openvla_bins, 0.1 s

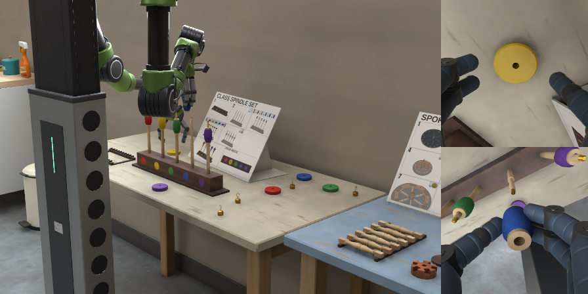R -120 -161 2232, 2 98 21, 36 19 -91, 18, tips 0 -18 145, 12 17 146, -12 17 146. L -202 -32 2694, -2 97 26, 100 1 3, 69, tips 0 44 145, 12 -43 146, -12 -42 147. Base. Camera 740, 0 -96 -26

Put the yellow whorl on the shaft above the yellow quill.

131 132 130 128 128 127 6 128 128 128 128 128 128 128 128 128 129 135 128 128 124 127 141 128 128 128 128 128 128 128 128 128 128 128 128
